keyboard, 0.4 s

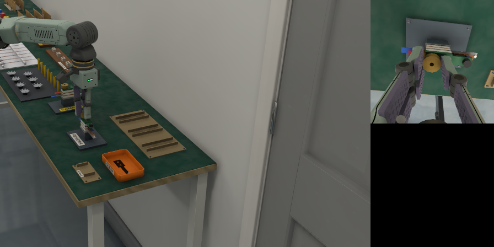R -266 770 1511, 0 100 0, 59 0 -80, 22. Camera 867, 3 47 88, 100 -6 0

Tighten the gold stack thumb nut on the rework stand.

> a1 s1 e43 x6
